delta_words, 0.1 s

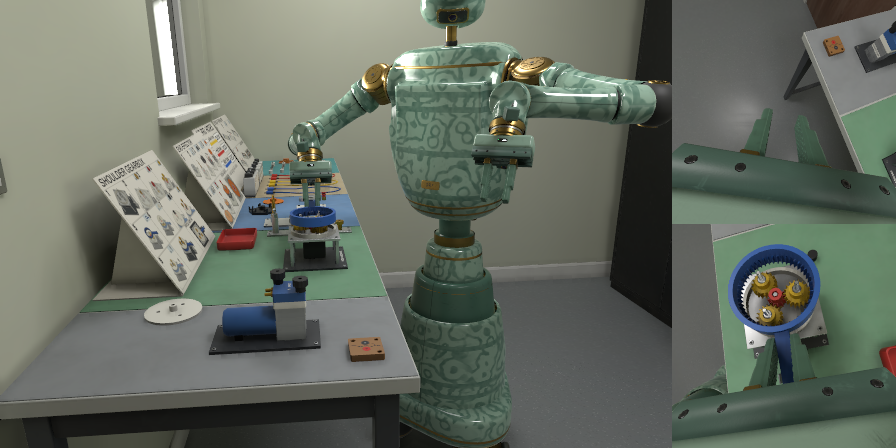R -72 326 1301, 3 82 -57, -100 -1 -7, 17. L 300 231 964, -27 82 -51, -88 0 47, 30. Base. Camera 1268, -1 28 96, 100 3 0

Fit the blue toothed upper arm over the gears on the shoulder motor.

R right 1 down 5 away 1 tipaway 0 close 17 L right 0
